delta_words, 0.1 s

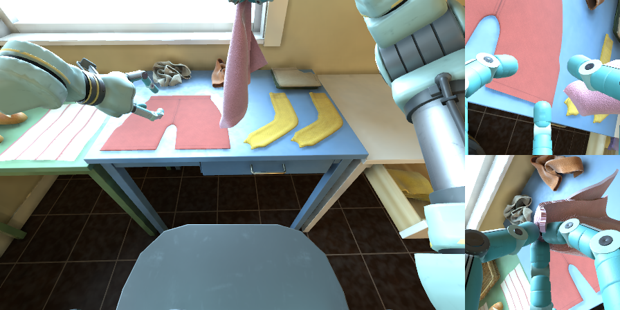R 29 70 491, -9 59 80, 7 81 -58, 4, tips 0 -12 145, 9 3 144, -9 3 143. L -217 284 433, 32 64 70, 26 -77 58, 50, tips 0 33 147, 28 -16 147, -28 -16 147. Base. Head 0 49. Camera 1294, 0 75 66, 100 0 0

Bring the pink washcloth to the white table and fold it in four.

R up 1 near 1 tipaway 0 close 4t500508496i489495494m512495493 L up 1 near 1 close 1t500500500i500500500m500500500 B499440501 E499500
